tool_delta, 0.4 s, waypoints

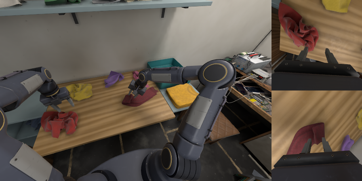R -24 557 473, -37 92 13, -87 -40 30, 36. L -403 482 319, 0 100 0, 86 0 50, 60. Base. Camera 1422, 0 73 68, 100 0 0

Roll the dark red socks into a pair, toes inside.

R500521510530500500508 L500500500500500500500 B500500500
